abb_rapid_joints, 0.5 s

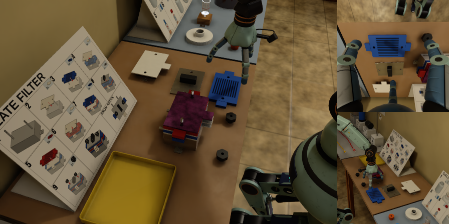R joints 25 -3 126 7 45 -97, 302 -142 135, 2 -1 -100, 39 92 0, 142, tips 0 -82 147, 71 41 147, -71 41 146. Torso joints 147. Camera 177 647 707, 29 -63 -72, -91 -42 0
MoveAbsJ [25.2,-2.8,126.3,7.0,45.2,-96.7], vmax, fine, tool0;
g_MoveTo 142.1;
Set_thumb [0.0,-81.6,146.5];
Set_index [70.8,40.8,146.6];
Set_middle [-71.0,41.1,146.4];
Set_torso [146.5];

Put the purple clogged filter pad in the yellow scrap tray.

MoveAbsJ [4.5,-4.2,124.9,1.1,47.2,-72.3], vmax, fine, tool0;
g_MoveTo 141.6;
Set_thumb [0.0,-81.4,146.6];
Set_index [70.7,41.2,146.6];
Set_middle [-71.2,41.0,146.5];
